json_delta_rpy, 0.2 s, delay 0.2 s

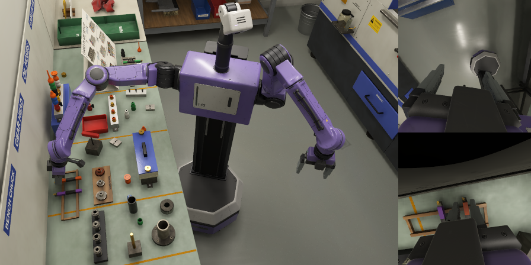R 529 -604 41, 10 -23 -97, -91 -42 0, 26. L 380 430 246, 0 0 -100, 0 -100 0, 94. Base. Camera 1215 82 1351, -64 -8 -76, -20 98 6

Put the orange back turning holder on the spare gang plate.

{}
